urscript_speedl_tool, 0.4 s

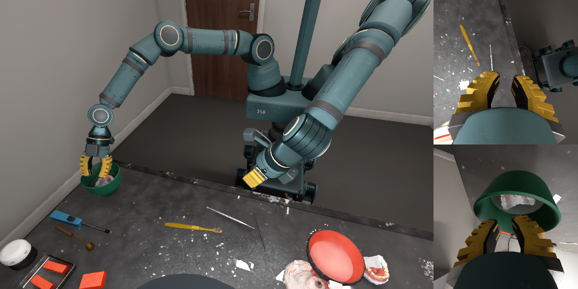R -420 525 490, -18 83 -53, 96 26 7, 24. L 92 428 385, -37 87 31, 65 1 76, 23. Camera 618, -2 64 77, 100 2 0

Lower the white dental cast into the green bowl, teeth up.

speedl(in_tool([-0.037, 0.050, -0.173, 0.00, 0.00, 0.00]), a=5) # right
rq_move(191) # right
speedl(in_tool([0.000, 0.000, 0.000, 0.00, 0.00, 0.00]), a=5) # left
rq_move(194) # left
